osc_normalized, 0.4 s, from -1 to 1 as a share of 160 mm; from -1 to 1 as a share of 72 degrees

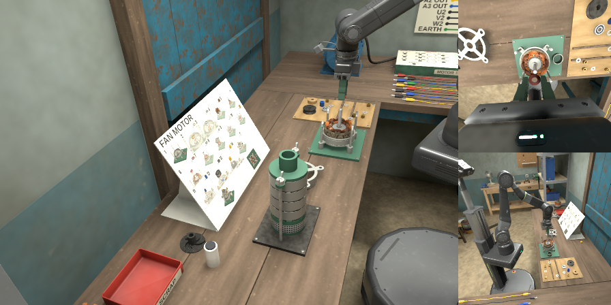R 405 177 202, 0 0 -100, 38 -92 0, 25. Base. Camera -145 1156 726, 63 -54 -56, -69 -72 -9

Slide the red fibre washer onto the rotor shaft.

[0.000, -0.007, -0.031, 0.000, 0.000, 0.000, 0.67, 0.000, 0.000, 0.000]
